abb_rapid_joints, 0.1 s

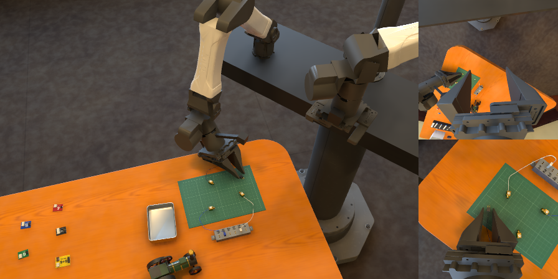R joints 5 41 120 12 56 103, 412 -141 16, 6 56 -82, 99 -11 -1, 19. L joints 45 16 87 75 90 45, 264 51 232, 2 -2 -100, 1 100 -2, 75. Camera 982 227 1081, -46 -38 -80, -60 80 -3
T_ROB_R: MoveAbsJ [4.5,41.5,119.8,11.7,56.2,103.1], vmax, fine, tool0;
T_ROB_R: g_MoveTo 18.5;
T_ROB_L: MoveAbsJ [45.1,15.8,87.2,75.2,89.9,44.6], vmax, fine, tool0;
T_ROB_L: g_MoveTo 75.0;

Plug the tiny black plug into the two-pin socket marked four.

T_ROB_R: MoveAbsJ [4.5,41.6,119.8,11.3,56.0,103.1], vmax, fine, tool0;
T_ROB_R: g_MoveTo 12.5;
